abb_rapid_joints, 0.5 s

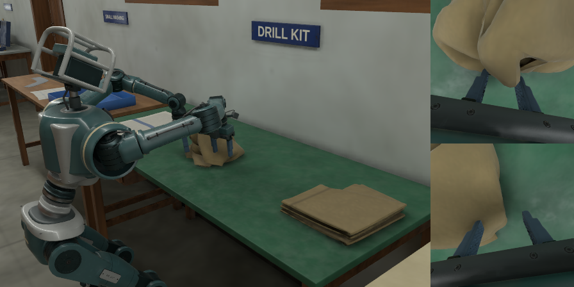R joints 105 24 -107 77 -79 77 -142, 563 -112 863, 13 3 -99, 24 -97 0, 68. L joints 111 23 -116 91 106 -67 33, 507 73 843, 11 -7 -99, -49 -87 1, 45. Torso joints 256. Base. Camera -439 -1436 1519, 55 76 -35, 80 -60 -4
T_ROB_R: MoveAbsJ [105.2,23.8,-107.1,77.5,-78.6,76.9,-142.3], vmax, fine, tool0;
T_ROB_R: g_MoveTo 68.1;
T_ROB_L: MoveAbsJ [111.0,22.8,-115.5,91.2,105.7,-66.9,32.9], vmax, fine, tool0;
T_ROB_L: g_MoveTo 44.8;
Set_torso [256.1];
Set_base [0.0,0.0,0.0];

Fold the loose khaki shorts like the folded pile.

T_ROB_R: MoveAbsJ [103.9,23.6,-107.4,77.2,-79.4,75.8,-142.3], vmax, fine, tool0;
T_ROB_L: MoveAbsJ [109.3,22.3,-116.0,90.8,104.2,-65.5,33.5], vmax, fine, tool0;
Set_base [-0.2,0.0,0.0];
